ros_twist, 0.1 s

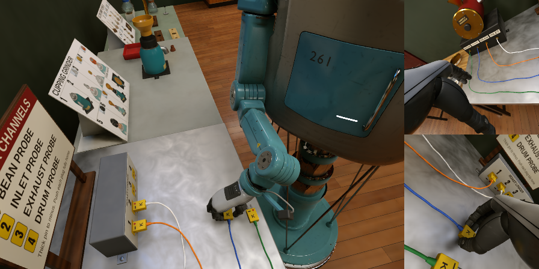R 394 -74 16, -5 -5 -100, 75 -66 0, 24, tips 16 26 124, 21 65 126, 4 64 125. L 428 221 245, 0 0 -100, -100 0 0, 96, tips 15 12 123, 21 -106 124, 4 -106 125. Base. Camera 595 96 600, -46 -53 -72, -69 72 -9

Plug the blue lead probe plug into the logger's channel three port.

right_twist: {linear: {x: 0.007, y: -0.016, z: 0.061}, angular: {x: 0.00, y: 0.00, z: 0.00}}
right_gripper: {position: 0.007}
right_thumb: {thumb_x: 0.005, thumb_y: -0.018, thumb_z: 0.001}
right_index: {index_x: 0.000, index_y: -0.020, index_z: 0.001}
right_middle: {middle_x: -0.005, middle_y: 0.013, middle_z: 0.001}
left_twist: {linear: {x: 0.000, y: 0.000, z: 0.000}, angular: {x: 0.00, y: 0.00, z: 0.00}}
left_gripper: {position: 0.096}
left_thumb: {thumb_x: 0.000, thumb_y: 0.000, thumb_z: 0.000}
left_index: {index_x: 0.000, index_y: 0.000, index_z: 0.000}
left_middle: {middle_x: 0.000, middle_y: 0.000, middle_z: 0.000}
cmd_vel: {linear: {x: 0.000, y: 0.000}, angular: {z: 0.00}}
